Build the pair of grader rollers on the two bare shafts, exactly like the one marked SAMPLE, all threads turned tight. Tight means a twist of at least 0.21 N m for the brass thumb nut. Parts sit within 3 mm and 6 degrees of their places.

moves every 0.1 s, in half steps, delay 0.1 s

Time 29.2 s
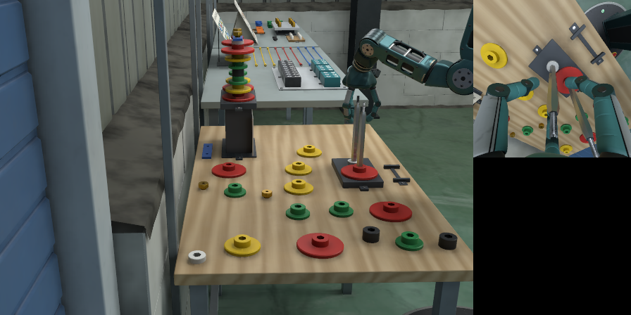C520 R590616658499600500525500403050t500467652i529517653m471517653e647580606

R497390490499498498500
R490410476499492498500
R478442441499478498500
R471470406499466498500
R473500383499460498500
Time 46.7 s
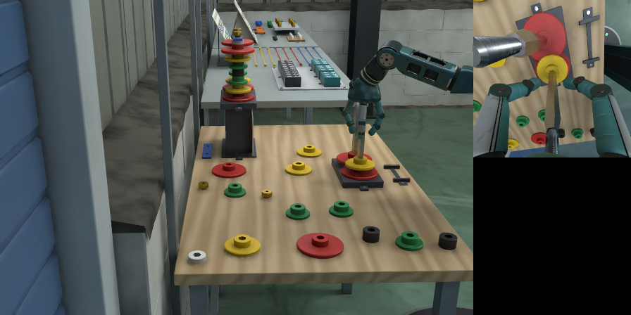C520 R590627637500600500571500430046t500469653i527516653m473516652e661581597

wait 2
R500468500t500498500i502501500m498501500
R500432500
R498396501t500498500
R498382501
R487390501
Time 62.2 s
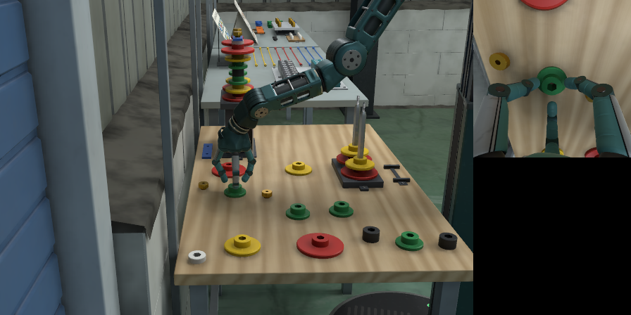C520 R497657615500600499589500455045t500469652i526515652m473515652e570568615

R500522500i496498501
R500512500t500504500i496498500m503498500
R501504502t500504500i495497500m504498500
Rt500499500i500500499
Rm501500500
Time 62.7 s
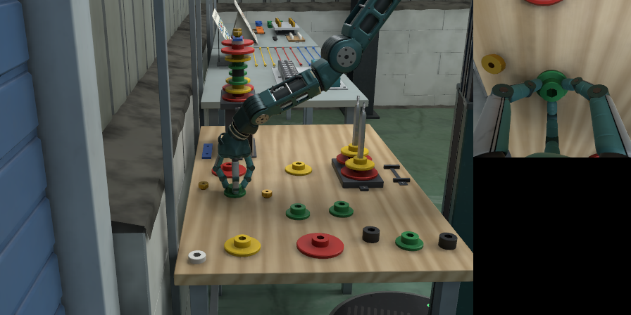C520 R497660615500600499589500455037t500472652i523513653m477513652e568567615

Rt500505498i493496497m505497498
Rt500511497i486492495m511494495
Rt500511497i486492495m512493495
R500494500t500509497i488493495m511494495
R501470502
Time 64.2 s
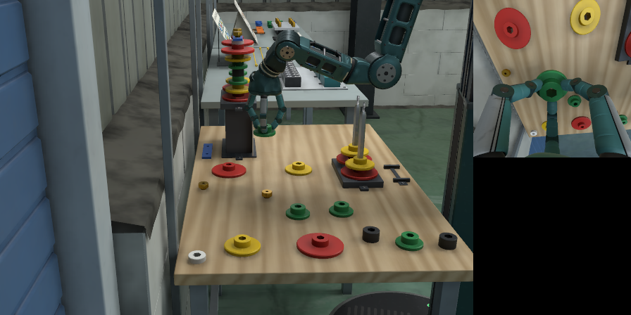C520 R523614630500600499576500436034t500473652i521512652m478513652e598579621

R583420552501526497500
R589428553501530497500
R594438557501534497500
R586456553501532497500
R570476542501528497500
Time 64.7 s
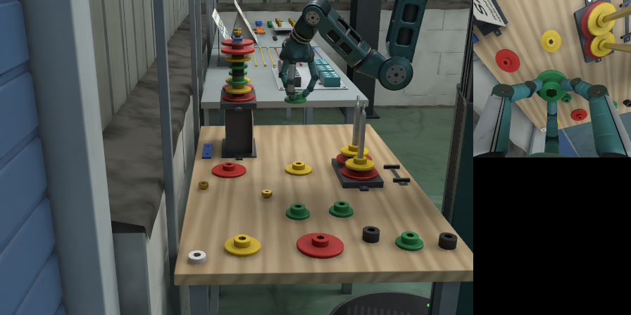C520 R546597644499600499557500418034t500473652i521512652m478513652e607580623

R546492528501520497500
hold
R502500503t500511496i486493494m512493495
Rt500509497i488494495m509494496
Ri488494495
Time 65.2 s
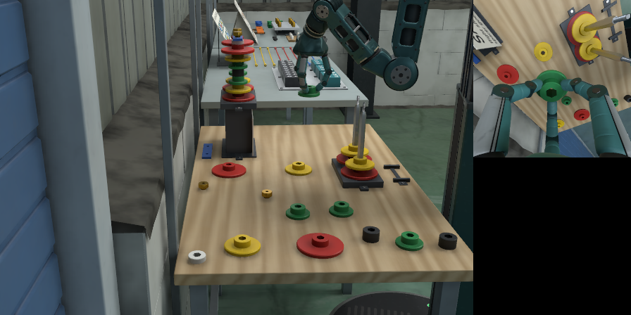C520 R552596648500600499549499413034t500473652i521512652m478513652e609581622

Ri488494495 B496500499
Ri488495495 B485500499
Ri488495495 B470500500
Ri488495495 B456500501
Ri488495495 B447500500
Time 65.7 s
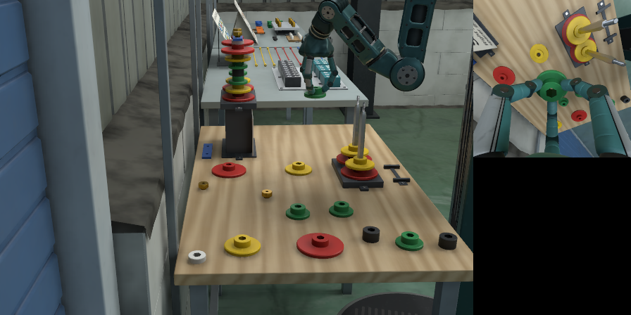C520 R558596646501600499549499413034t500473652i521512652m478513652e615580621

Ri488495495 B443500500
Ri488495495 B444500500
Ri488495495 B451500500
Ri488495495 B462500500
Ri488495495 B477500500
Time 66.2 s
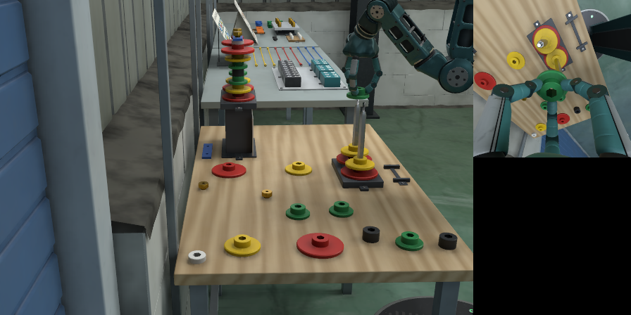C520 R589595638500600499549499413034t500473652i521512652m478513652e646581613

Ri488495495m509494496
Ri488495495m509494496
Ri488495495m509494496
Ri488495495m509494496
Ri488495495m509494496
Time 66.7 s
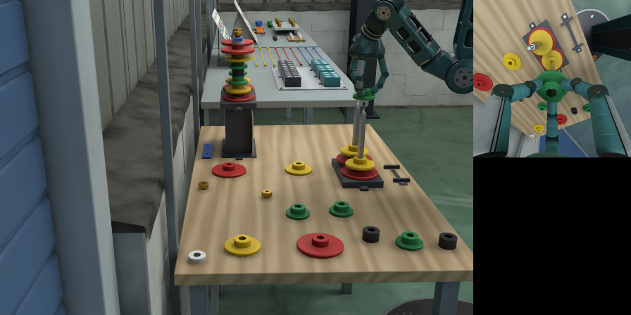C520 R590596638501600499549499413034t500473652i521512652m478513652e648581613

Ri487495495m509494496
Ri487495495m509494496
Ri487495495m509494496
Ri487495495m509494496
Ri487495495m509494496
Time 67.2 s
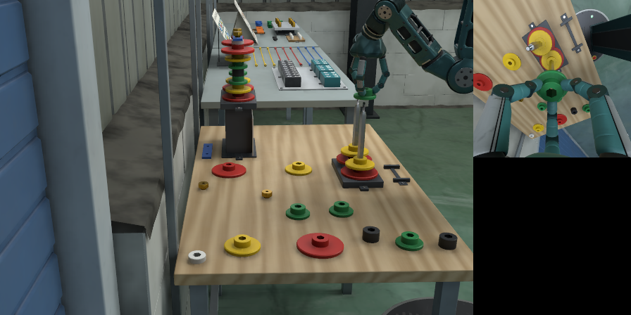C520 R590596638501600499549499413034t500473652i521512652m478513652e648581613

Ri487495495m509494496
R503510498500502500500i487495495m509494496
R502524496i487496495m509494496
R500534496500502500500i487496495m509494496
R499536498i487496495m509494496
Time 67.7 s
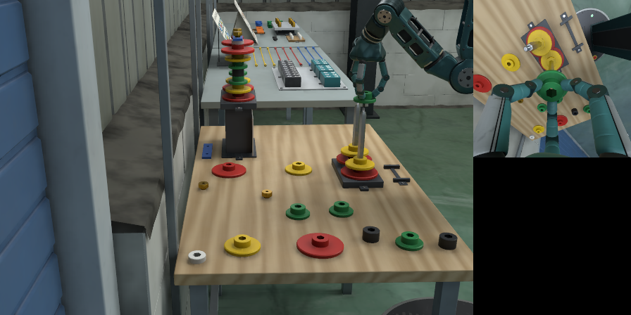C520 R591600637501600499548499412034t500473652i521512652m478513652e651581612

R500536500i487496495m509494496
R500536500i487496495m509494496
R500536500i488496495m509494496
R502538499i488496495m509494496
R502556499i488496495m509494496
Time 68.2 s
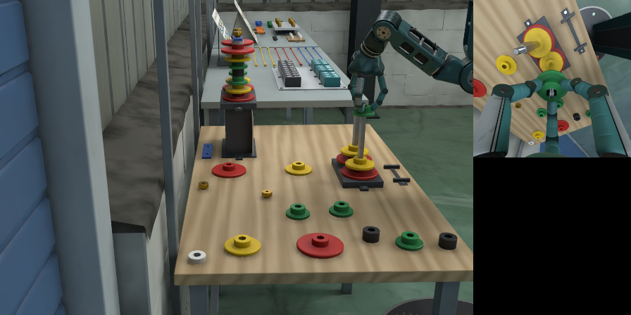C520 R591610637501600499548499412034t500473652i521512652m478513652e657581611

R500576500t500510496i487495495m510493496
R502578499t500511495i485494493m512492495
R502568499t500510496i486495495m510493496
R502542499t500504499i494498498m504497498
Rt500499500i501500500m499500500
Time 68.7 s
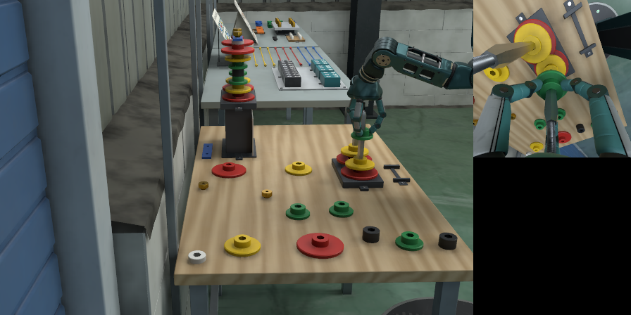C520 R591627637501600499548499412035t500473652i522512652m478513652e662580610

Rt500499500i501501500
Rt500498500i502501500m499501500
Rt500498500i502501500m498501500
Rt500497500i502501500m497502500
Rt500498500i503502500
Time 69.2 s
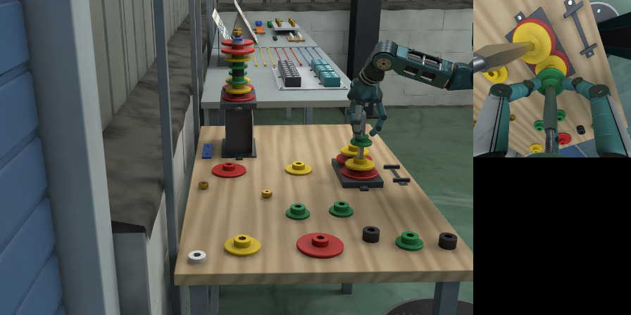C520 R591627637501600499548499412041t500469652i524514652m475514652e663580610

Rt500499500
Ri502501500m499501500
hold
Ri501501500
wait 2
R498470501t500498500i502501500m498501500
R498436501
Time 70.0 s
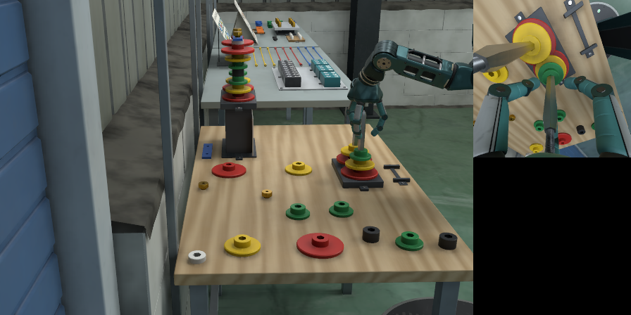C520 R591625637501600499548499412047t500468652i528516652m473516652e662580610

R498404501m498501500
R499388498
R498392492499496498500
R490412480499488498500
R477446451499474498500
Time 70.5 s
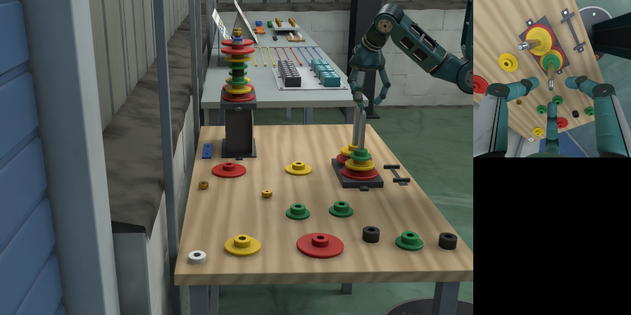C520 R590599635500600499551499414050t500466652i529517652m471517652e651581612

R466482422500462500500
R461526406500454500500
R460558405500454500500
R462580408497458499500
R466590413497462499500
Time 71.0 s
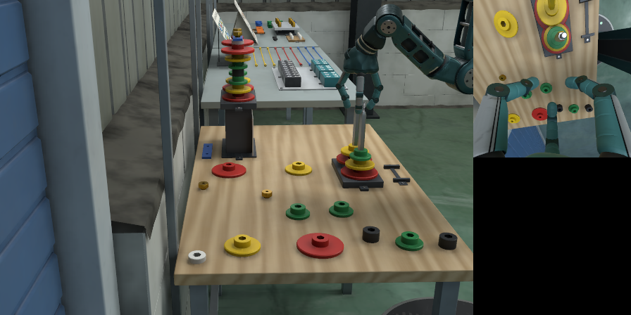C520 R581604615501600501577500436050t500466652i529517652m471517652e649581611

R466596418498464501500
R467596419497466502500
R468598421497470502500
R468600426497472502500
R472604431498474504500
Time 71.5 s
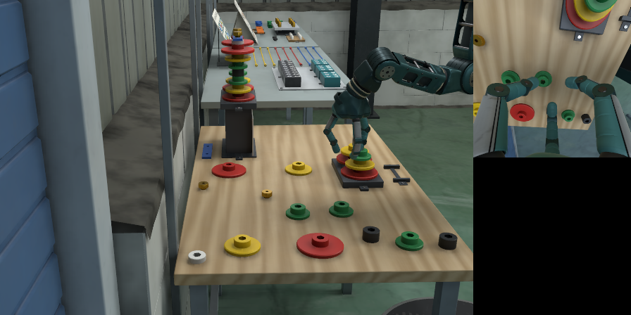C520 R572629594502600500593499463050t500466652i529517652m471517652e649581610

R474604439498478504500
R484590458498486501500
R491568477498492501500
R496538490
hold
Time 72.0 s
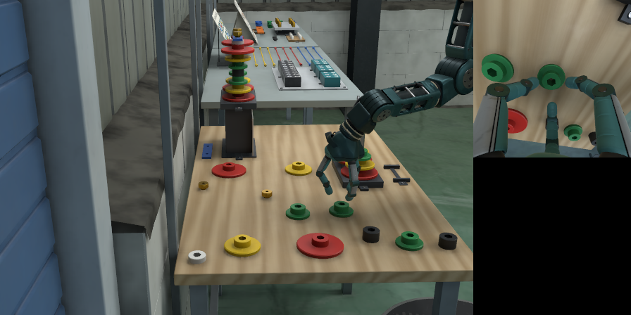C520 R567652582501600500597499477050t500466652i529517652m471517652e642580606

R501500502498500501500
R501500502
R500502500
R500510500
R500518500t500502500i498499500m501499500
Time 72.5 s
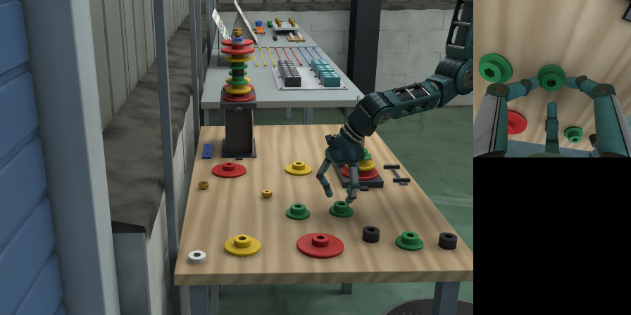C520 R567653582501600499597499477050t500466652i529517652m471517652e642580606

R500524500t500504499i495497499m504498499
R500526500t500502500i498499500m501499500
R500526500t500504500i496498500m504498500
R500522500t500504501i496498501
R500512500t500504500i496498500m503498500
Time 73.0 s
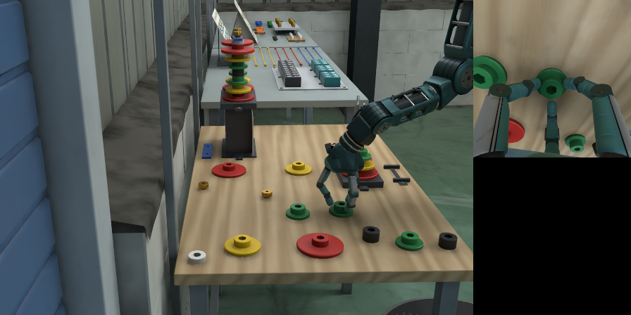C520 R567659582501600499597499477041t500471652i525514653m475515652e640579605

Rt500505500i496497500m504498500
Rt500501500i499500500
Rm501500501
Rt500505498i493496497m505497498
Rt500511496i487492494m511494495
hold
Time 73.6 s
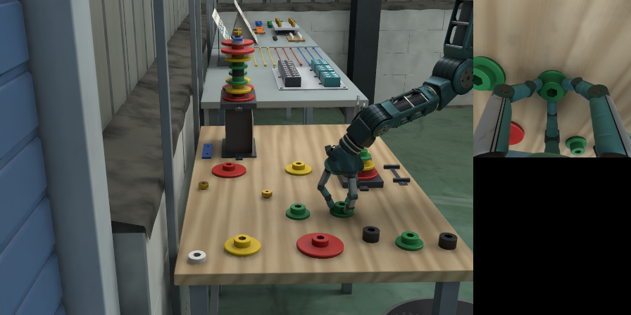C520 R567660582501600499597499477036t500474652i522513653m477513652e640579605

R500496500
R499470503
R498440513500502500500
R495412534500508500500
R492400556500516500500t500510496i487492494m512493495
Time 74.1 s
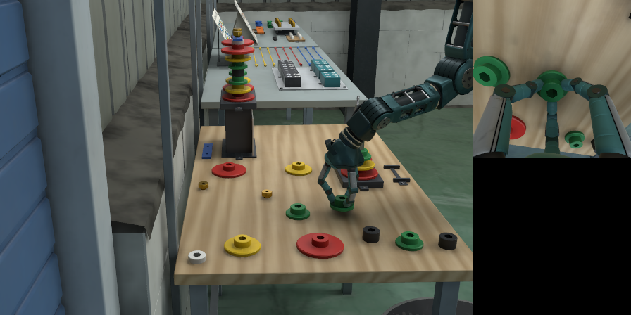C520 R567651584500600499597500476034t500475652i522513652m478513652e643580607

R492396575500522500500t500512495i485491493m514492494
R496402585502524499500t500513495i484490492m515491493
R499406590501526497500
R503408592501526497500
R508410594502528499500
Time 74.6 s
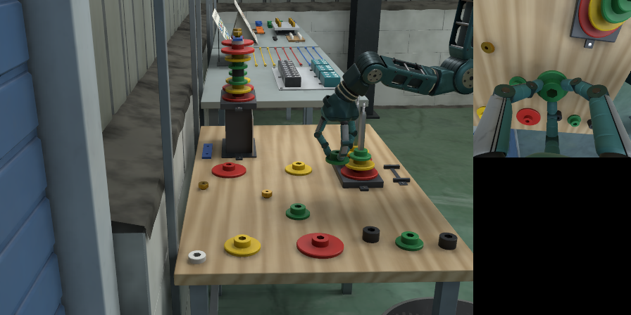C520 R566625605500600498590499456033t500475652i522512652m478513652e645580610

R515414597502530499500
R522422601502532499500
R532430605502534499500
R540440607502538499500
R550448608502540499500
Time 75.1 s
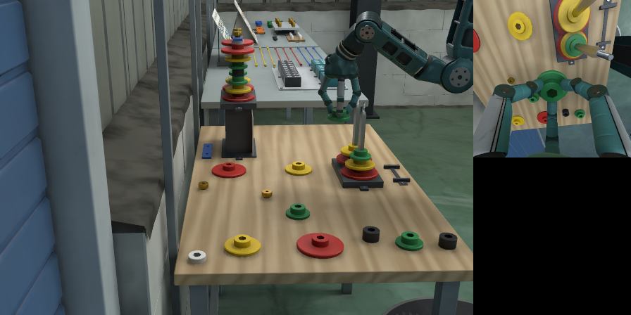C520 R572604631500600499574499433033t500475652i522512652m478513652e641580613

R560460606502540496500
R566470600501540497500
R558482579502534499500
R546492556502526499500
R525498529503514498500
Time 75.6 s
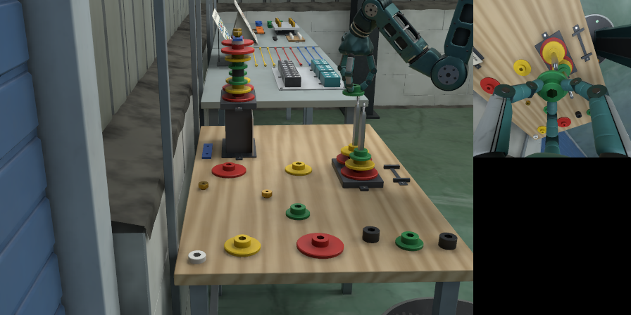C520 R586596654500600498550499413033t500475652i522512652m478513652e641580617

R508500509t500510496i487492494m513493494
Rt500508497i489493496m510494496
hold
R500502500
R501514502500504500500i489493495
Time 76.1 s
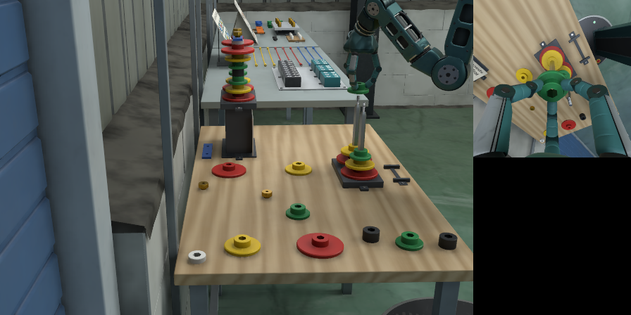C520 R590596657500600500544500410034t500475652i522513652m478513652e642580617

R501526502500508500500
R501532502
R502534499
R502536499
R500536500
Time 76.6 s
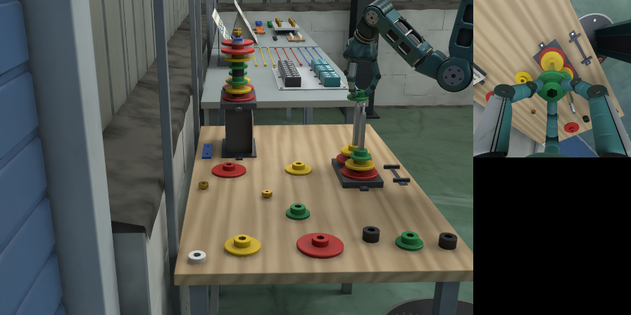C520 R590603657501600500541499409034t500475652i522513652m478513652e647580615

R500536500
R500542500
R500560500
R500578500
R500578500
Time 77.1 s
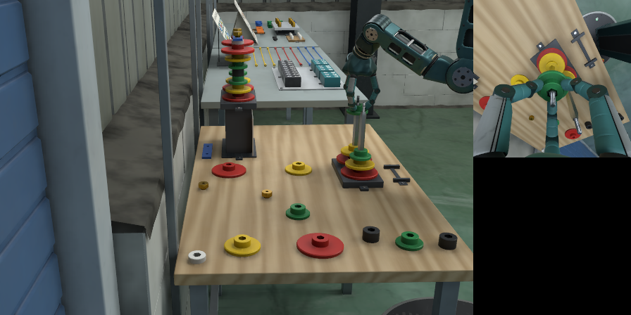C520 R590616657501600500541499409034t500475652i522513652m478513652e652581612

R500562500t500507497i491494496m509495496
R500536500t500502499i497498499m503498499
Rt500499500i501500500m499500500
Rt500499500i501501500m499501500
Rt500498500i501501500m498501500
